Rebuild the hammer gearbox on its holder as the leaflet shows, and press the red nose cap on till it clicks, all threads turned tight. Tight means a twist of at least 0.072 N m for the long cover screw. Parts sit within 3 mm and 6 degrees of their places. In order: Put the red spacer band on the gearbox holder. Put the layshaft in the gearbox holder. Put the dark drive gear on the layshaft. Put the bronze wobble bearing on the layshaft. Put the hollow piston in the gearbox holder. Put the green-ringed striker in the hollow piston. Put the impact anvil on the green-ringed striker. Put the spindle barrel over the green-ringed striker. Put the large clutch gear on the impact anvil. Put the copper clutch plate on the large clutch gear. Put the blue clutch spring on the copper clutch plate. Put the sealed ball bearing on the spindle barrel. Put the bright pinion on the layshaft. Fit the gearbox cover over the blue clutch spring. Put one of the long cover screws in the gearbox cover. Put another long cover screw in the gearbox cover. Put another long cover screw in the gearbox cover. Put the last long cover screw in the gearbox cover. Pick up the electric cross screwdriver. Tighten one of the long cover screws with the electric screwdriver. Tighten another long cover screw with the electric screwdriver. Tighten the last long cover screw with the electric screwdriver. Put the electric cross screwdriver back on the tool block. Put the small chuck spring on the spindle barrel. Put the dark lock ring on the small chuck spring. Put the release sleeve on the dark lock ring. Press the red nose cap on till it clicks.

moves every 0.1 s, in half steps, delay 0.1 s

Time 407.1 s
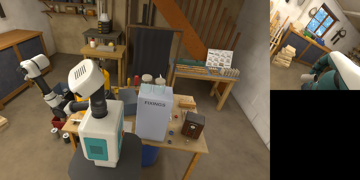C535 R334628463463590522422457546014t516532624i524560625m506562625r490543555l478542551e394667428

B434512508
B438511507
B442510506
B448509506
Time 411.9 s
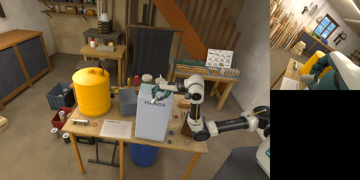C535 R537628417460590515415457531015t515531624i523560625m506562625r490543555l478542551e603667394

Rt500509497i499496499 B456474506
B456474506
B457475506
B459477506
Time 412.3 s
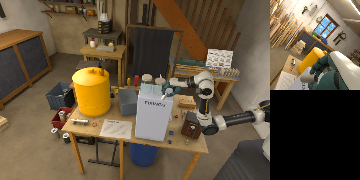C535 R553628427460591514415458530015t515531624i523560625m506562625r490543555l478542551e620667404

B463479505
B470482504
B476486503
Rt500510498m500495498 B482490502
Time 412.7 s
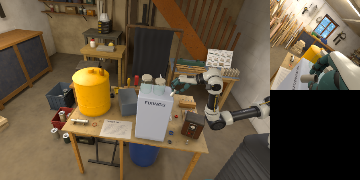C535 R567627436459590514414457529015t514531624i523560625m506562625r490543555l478542551e634667413

B490494501
B497497501
Rt501511497i499495498m500494498 B497496501
B494491501
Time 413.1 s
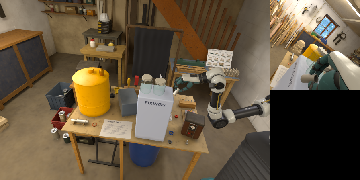C535 R572628438459590513414457528015t514531624i523560625m506562625r490543555l478542551e638667416

B490484502
Rm500494497 B486478503
Rt501512496 B482474504
B480470504
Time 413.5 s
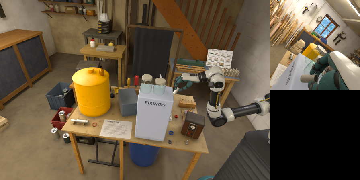C535 R573628443460591513414458528015t514531624i523560625m506562625r490543555l478542551e641667424

B478467505
Ri499494498 B476464505
Rt501513496m500493497 B475463505
B474462505
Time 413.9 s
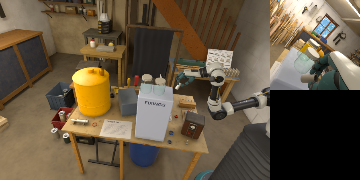C535 R580628457460591513413458526015t514532624i523560625m506562625r490543555l478542551e648667437

B474461506
B475462506
B476465505
B478467504
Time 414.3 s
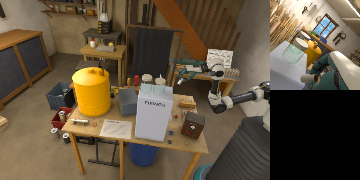C535 R588628472459591512413457525014t514532624i523560625m507562625r490543555l478542551e656667453

B481471504
B483474504
B486479503
B489484502
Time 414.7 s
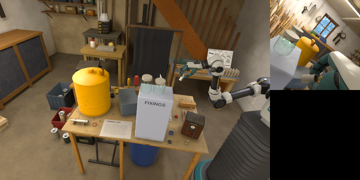C535 R593628484459591511413458524014t514532624i523560625m507562625r490543555l478542551e662667466

B493490501
hold
hold
Rt502513496
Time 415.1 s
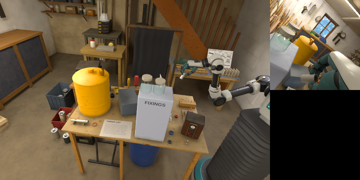C535 R596628489459591511413457524014t514532624i523560625m507562625r490543555l478542551e664667471

hold
hold
hold
hold
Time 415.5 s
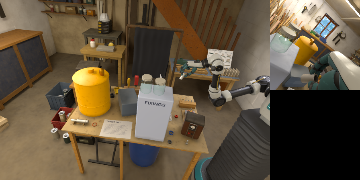C535 R595628488459591511413458524014t515532624i523560625m507562625r490543555l478542551e664667471

hold
hold
R514518501503496498500
R527544507507494496500
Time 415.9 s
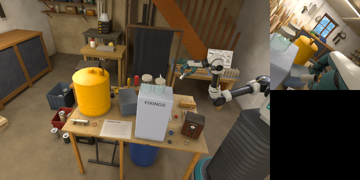C535 R595628489459591511413458524014t515532624i523560625m507562625r490543555l478542551e664667471

R539572511511490491500
R547586512513488490500
R549594512514486489500
R551596511513486487500
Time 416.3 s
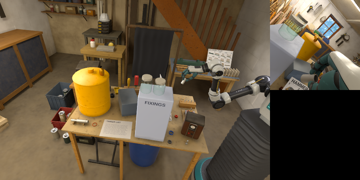C535 R602642491463592515409461515014t515532624i523560625m507562625r490543555l478542551e670679477

R551594511513486487500
R549596512513486487500
R549596512513486487500
R549596512513486490500
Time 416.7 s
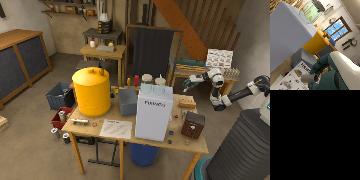C535 R612663495469593521405468502014t515532624i523560625m507562625r490543555l478542551e686695488

R549596512513486490500
R551598511513486487500
R550594510513486487500
R548596511514486489500
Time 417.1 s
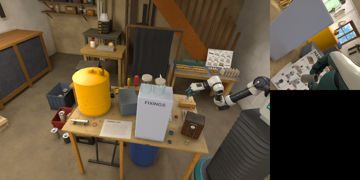C535 R622684498474593527404476489014t515532624i523560625m507562625r490543555l478542551e707705502

R548596511513486490500
R548598511512486488500
R548596511513486487500
R548598511514488489500
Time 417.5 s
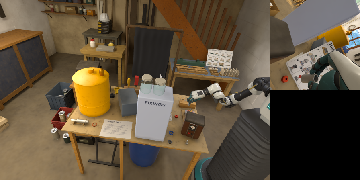C535 R633704501478592534404485478014t515532624i523560625m507562625r490543555l478542551e729707512

R548598511514488489500
R546594510513486490500
R538578510511488491500
R529558506508492493500
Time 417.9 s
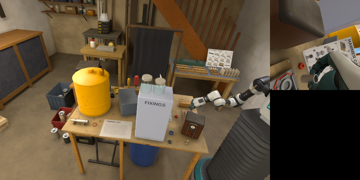C535 R643725504481589541406495467014t515532624i523560625m507562625r490543555l478542551e746706514

R514532501504496495500
hold
R499498498
hold
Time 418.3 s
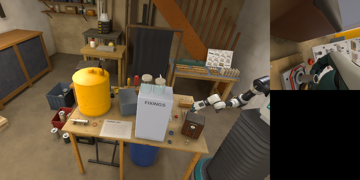C535 R647733506483588544407500464014t515532624i523560625m507562625r490543555l478542551e752706513

hold
hold
hold
R496498498
R495500496
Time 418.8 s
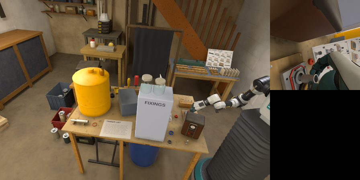C535 R647733506483588543407500464014t515532624i523560625m507562625r490543555l478542551e752706514

hold
hold
hold
R499498498496500498500
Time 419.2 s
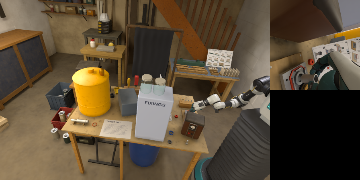C535 R646733506483588543407500464014t515532624i523560625m507562625r490543555l478542551e751706513

R498498501491500496500
R498498501487500494500
R497498499489500493500
hold
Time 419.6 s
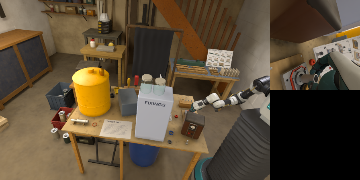C535 R646734506486592538407501464014t515532624i523560625m507562625r490543555l478542551e750703519

R498498497
Ri500495498
hold
hold
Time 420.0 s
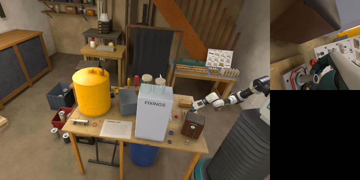C535 R646734506487592536407501464014t515532624i524560625m507562625r490543555l478542551e749702521

R500500500498500501500
hold
R497502499498508501500
R496504498500516500500
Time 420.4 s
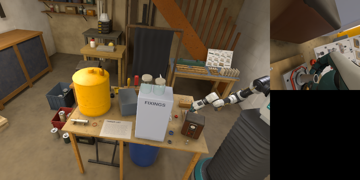C535 R646734506487593535407500464014t515532624i524560625m507562625r490543555l478542551e749701522

R497504495500518500500
R499502494500518500500
R498502497500520500500
R499502498502520499500
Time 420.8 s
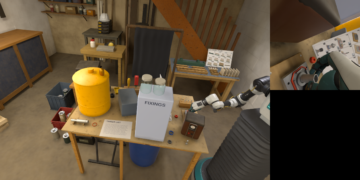C535 R646735506491593536403500477014t515532624i524560625m507562625r490543555l478542551e749706514

R499502498502520499500
R498502497500520500500
R496504498500518500500
R498506497502516499500
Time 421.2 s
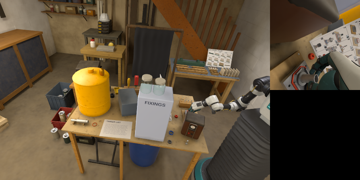C535 R646736506497593537400500491014t514532624i524560624m507562625r490543555l478542551e747711505

R499508498502512499500
R501508497t504513496i499496499
R501508497
hold
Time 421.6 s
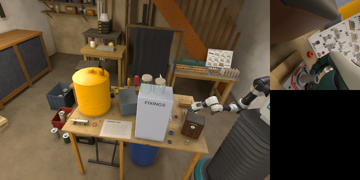C535 R646736506499592539400500498014t513532624i524560624m507562625r490543555l478542551e745713500

hold
R501502497500500500500
R502498496503500501500t506513496m499492497
R501498495505500501500
R501498495508500502500
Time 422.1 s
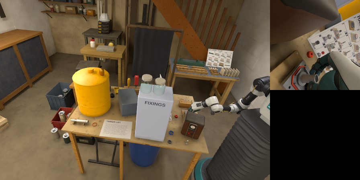C535 R646736506499592539400499498014t514532624i524560625m506562625r490543555l478542551e746713499

R500498496508500502500
R500500496508498502500t501512497i499494499m500493498
R500498496507498503500
R502498496507500503500
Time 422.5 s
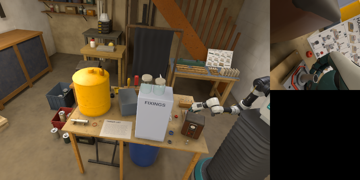C535 R646736506497590544400498498014t518532624i524561625m506561624r490543555l478542551e747714494

hold
R499498498503500501500
hold
Rt499513496i499494498m500494497
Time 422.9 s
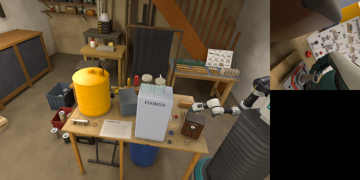C535 R646736505496588547400497498014t517532624i524561626m506561625r490543555l478542551e748714492

hold
hold
R501496497499500498500
R501496497496500498500
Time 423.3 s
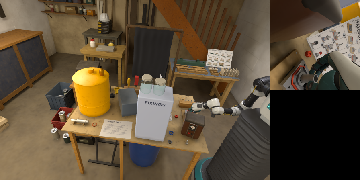C535 R646736505496588547400497498014t516532624i524560625m506562625r490543555l478542551e747714492

R499496498495500499500
R499496498495500499500
R500496500493500497500
R498496501495500496500
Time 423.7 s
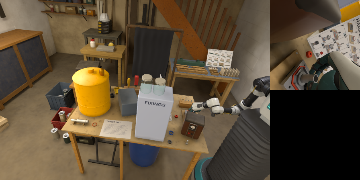C535 R646735505497590544400498498014t516532624i524560625m506562625r490543555l478542551e747714494

R498498501495500496500
R497498499495500496500
R497498499496500498500
R497500499497500499500
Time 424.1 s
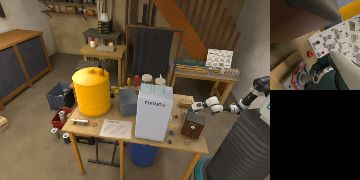C535 R646736506500592540400501498014t516532624i524560625m506562625r490543555l478542551e745713498

R500500500
R500500500
R501502497
R501504497
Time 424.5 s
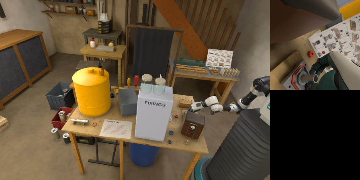C535 R646736506500592539400501498014t516532624i524560625m506562625r490543555l478542551e745713499

Rt499512497
R499500498
hold
hold
